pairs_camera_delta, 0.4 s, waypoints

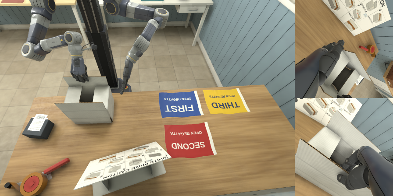R -377 -115 873, -3 54 84, 10 84 -54, 0, tips 16 37 124, 24 50 126, 4 51 124, -13 50 122, -27 49 109. L -191 -108 756, -94 33 -8, -27 -86 -43, 30, tips 56 -104 74, 27 -143 97, 4 -153 102, -17 -145 98, -40 -124 84. Base. Camera 1745, 3 -54 -84

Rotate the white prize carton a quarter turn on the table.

R: position x=-16 y=+6 z=-4 rotation rx=+0.4 ry=-5.7 rz=-8.7 thumb thumb_x=+1 thumb_y=+22 thumb_z=-9 index index_x=-4 index_y=-14 index_z=-6 middle middle_x=+0 middle_y=-3 middle_z=-1 ring ring_x=+0 ring_y=-2 ring_z=-1 little little_x=+0 little_y=+0 little_z=+0 | L: position x=-1 y=+0 z=+0 grip=+1 thumb thumb_x=+0 thumb_y=+0 thumb_z=+0 index index_x=+0 index_y=+0 index_z=+0 middle middle_x=+0 middle_y=-1 middle_z=-1 ring ring_x=+0 ring_y=+0 ring_z=+0 little little_x=+0 little_y=+0 little_z=+0 | base forward=+0 left=+0 turn_left=+0.0
